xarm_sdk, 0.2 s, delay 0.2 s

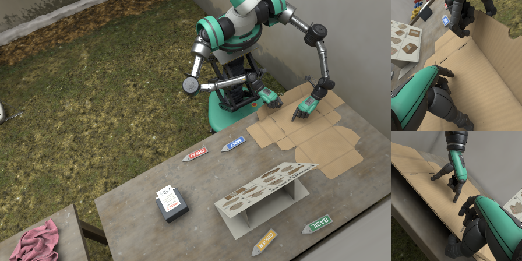R 482 -51 823, 25 10 -96, 90 35 27, 28, tips 18 16 108, 16 75 107, 6 43 74, -10 40 67, -21 39 59. L 596 59 792, 2 1 -100, -8 100 1, 73, tips 15 13 123, 15 -108 122, 6 -44 74, -10 -40 67, -21 -39 60. Base. Camera 1144 -727 2049, -52 15 -84, 46 88 -13
right.set_servo_cartesian([481.8, -50.6, 822.5, 164.4, 0.1, 111.3])
right.set_gripper_position(247)
right.move_thumb(18.5, 16.4, 107.7)
right.move_index(16.2, 75.3, 107.4)
right.move_middle(5.8, 43.5, 74.3)
right.move_ring(-9.8, 40.0, 66.5)
right.move_little(-21.3, 39.1, 59.5)
left.set_servo_cartesian([596.0, 58.6, 791.8, 179.6, 1.2, -175.3])
left.set_gripper_position(650)
left.move_thumb(15.3, 12.6, 122.9)
left.move_index(15.2, -108.2, 122.5)
left.move_middle(6.1, -43.6, 74.4)
left.move_ring(-9.7, -39.7, 66.8)
left.move_little(-21.2, -38.6, 60.1)
base.move(0.0, 0.0, 0.0)

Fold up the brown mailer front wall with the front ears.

right.set_servo_cartesian([541.5, -53.8, 838.8, 164.2, 0.0, 99.4])
right.set_gripper_position(214)
right.move_thumb(17.4, 19.7, 105.4)
right.move_index(16.1, 74.9, 107.9)
right.move_middle(6.0, 43.5, 74.4)
right.move_ring(-10.2, 40.2, 66.3)
right.move_little(-21.1, 39.1, 59.4)
left.set_servo_cartesian([594.6, 60.5, 772.1, 178.4, 0.4, -175.0])
left.set_gripper_position(517)
left.move_thumb(19.6, -8.2, 127.7)
left.move_index(15.6, -91.9, 127.2)
left.move_middle(6.1, -43.6, 74.3)
left.move_ring(-9.8, -39.8, 66.6)
left.move_little(-21.0, -38.6, 60.1)
base.move(0.1, 0.0, 0.0)
